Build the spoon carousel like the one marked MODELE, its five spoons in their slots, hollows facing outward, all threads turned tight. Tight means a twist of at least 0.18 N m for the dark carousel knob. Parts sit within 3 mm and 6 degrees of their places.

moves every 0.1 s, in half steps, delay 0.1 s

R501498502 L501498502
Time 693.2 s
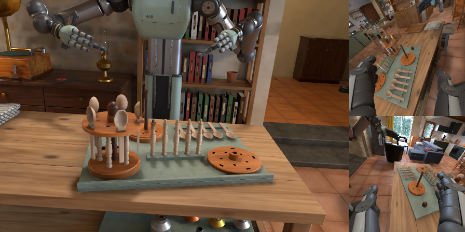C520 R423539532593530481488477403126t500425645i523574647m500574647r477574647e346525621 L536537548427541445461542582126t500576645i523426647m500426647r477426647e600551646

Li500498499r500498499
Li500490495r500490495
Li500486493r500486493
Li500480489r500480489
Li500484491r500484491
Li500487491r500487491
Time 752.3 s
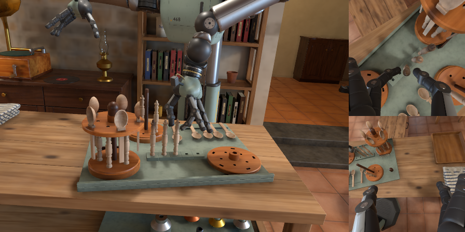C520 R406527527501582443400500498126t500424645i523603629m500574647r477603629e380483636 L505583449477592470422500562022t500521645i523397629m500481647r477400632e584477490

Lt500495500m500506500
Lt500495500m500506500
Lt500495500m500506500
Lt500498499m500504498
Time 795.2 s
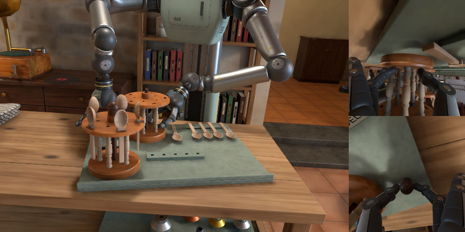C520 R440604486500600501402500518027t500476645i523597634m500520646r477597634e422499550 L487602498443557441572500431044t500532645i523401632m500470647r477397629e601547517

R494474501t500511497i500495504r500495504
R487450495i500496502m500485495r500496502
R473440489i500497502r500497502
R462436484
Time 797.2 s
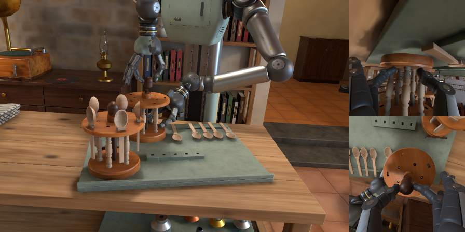C520 R477559490500600500406500466026t500476645i523578645m500520646r477578645e435462547 L487602498443557441572500431043t500531645i523401632m500470647r477397629e601548517

hold
hold
Lt500501500
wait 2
R496498502 Lm500497500
hold
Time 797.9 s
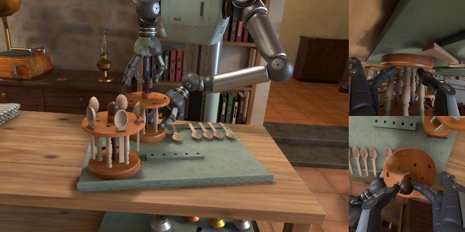C520 R477559490500600500406501466026t500476645i523578645m500520646r477578645e435462547 L487602499443557441572500431043t500531645i523401632m500471647r477397629e601548517

hold
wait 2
R494500503
R492500503500500502500
R492498503
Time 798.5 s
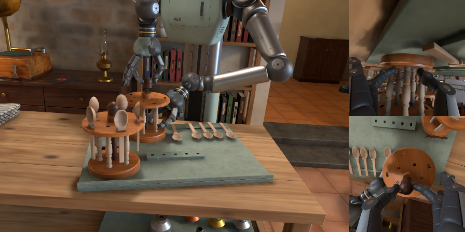C520 R476559490500600501406500466026t500476645i523578645m500520646r477578645e434462548 L487602499443557441572500431044t500531645i523401632m500470647r477397629e601548517

R494498501498500502500
R494504501
R496508502
R498508504 Lm500498500
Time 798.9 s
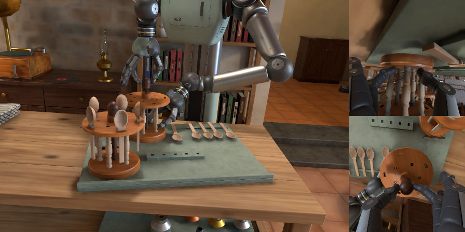C520 R475559490499600500406499466026t500476645i523578645m500520646r477578645e434462547 L487602499443557441572500431044t500531645i523401632m500470647r477397629e601548517

R500508504 Lt500501500
R500510502
R498510502
R498506502 Lm500499501
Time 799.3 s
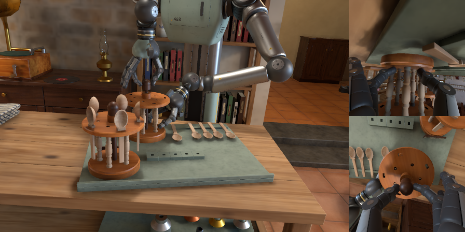C520 R475561490499600500406499466026t500477645i523578645m500520646r477578645e434464547 L487602499443557441572500431045t500531645i523401632m500469646r477397629e601548517

hold
R498498502t500511496m500487496 L500506504
R496498504
hold
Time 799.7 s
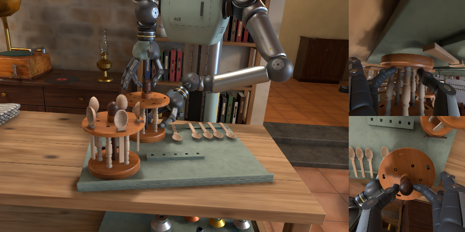C520 R475562490499600500406499466026t500476645i523578645m500519646r477578645e435464547 L487602499443557441572500431045t500532645i523401632m500470647r477397629e601548517

Lm500499500
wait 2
R496500504500544500500 Lm500500501
R496500504502588500500 Lt500501501
R496500504502604500500e496510498
